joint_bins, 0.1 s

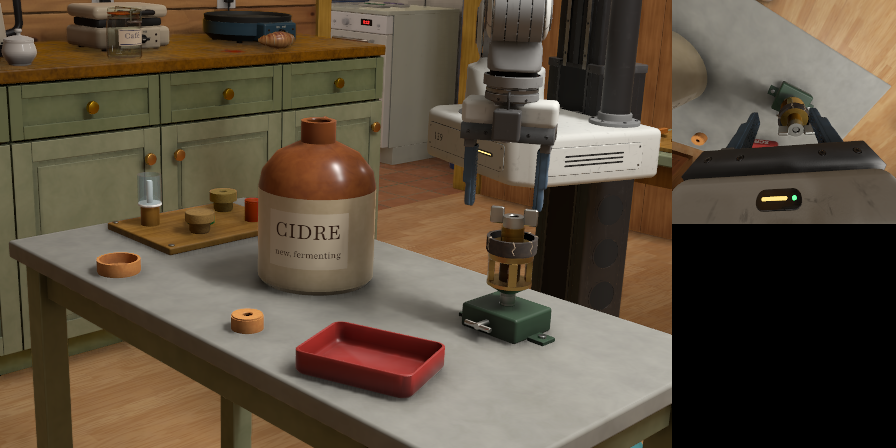R joints -56 51 70 0 59 7, 437 556 159, 1 0 -100, -76 65 0, 72. Torso joints 487. Camera 1135 1544 455, -41 -87 -27, -91 42 3

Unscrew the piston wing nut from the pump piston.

132 129 127 128 129 124 166 128
